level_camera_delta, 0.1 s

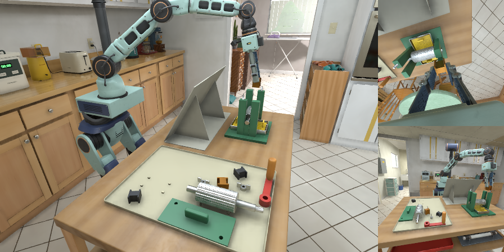R 303 247 995, 23 97 -11, 42 1 91, 32. Base. Camera 487, -1 44 90, 100 3 0

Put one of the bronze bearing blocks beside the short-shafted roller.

R499505500500500500490 B500500500
